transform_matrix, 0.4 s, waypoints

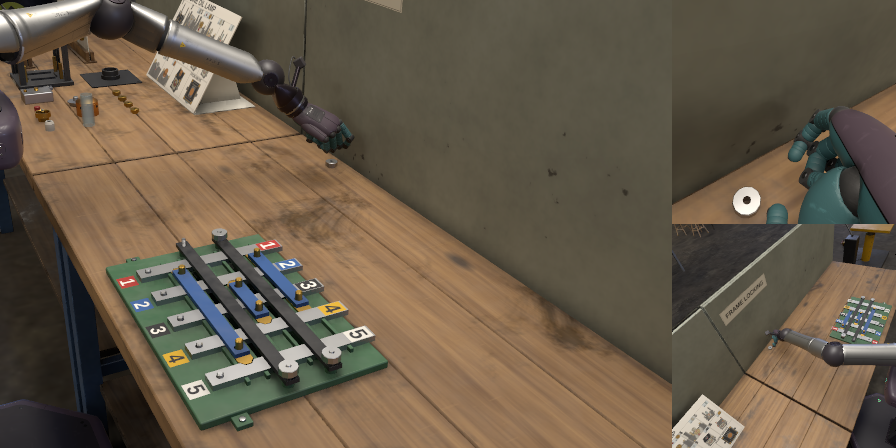R 839 44 63, 37 28 -89, 60 -80 0, 24, tips 16 20 107, 17 75 108, 7 44 74, -10 40 66, -22 39 60. Base. Camera -18 -1391 702, 47 76 -45, 86 -50 5
matrix: 0.708 0.604 0.366 0.839 0.535 -0.797 0.282 0.044 0.462 -0.003 -0.887 0.063; gripper: 0.024; thumb: 0.016 0.020 0.107; index: 0.017 0.075 0.108; middle: 0.007 0.044 0.074; ring: -0.010 0.040 0.066; little: -0.022 0.039 0.060
base: 0.000 0.000 0.000

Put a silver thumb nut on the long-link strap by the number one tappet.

matrix: 0.756 0.505 0.418 0.859 0.442 -0.863 0.244 0.068 0.484 0.000 -0.875 0.038; middle: 0.007 0.044 0.073
